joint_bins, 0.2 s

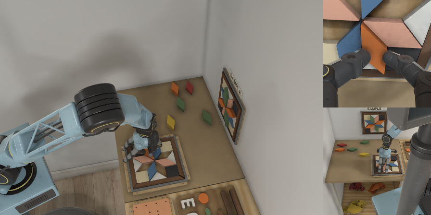R joints 39 49 40 123 -57 26 -117, 600 -17 53, 4 13 -99, -94 33 0, 17, tips 0 -22 176, 30 110 169, 0 18 178, -30 105 171. Torso joints 580. Base. Camera 255 -829 1376, 31 58 -76, 86 -51 -4

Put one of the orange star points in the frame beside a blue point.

128 128 128 128 128 128 128 37 128 124 128 128 132 125 128 133 129 128 136 122 128 128 128 128
